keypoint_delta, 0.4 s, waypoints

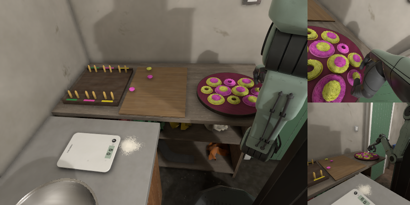R 464 596 746, 1 100 0, 1 0 100, 22, tips 22 28 129, 23 84 131, 8 53 89, -13 48 79. Base. Camera 642, -5 66 75, 100 8 0

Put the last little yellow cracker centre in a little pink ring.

R363479559498499504498499495t500500500i500500500m500500500r500500500 B500500500
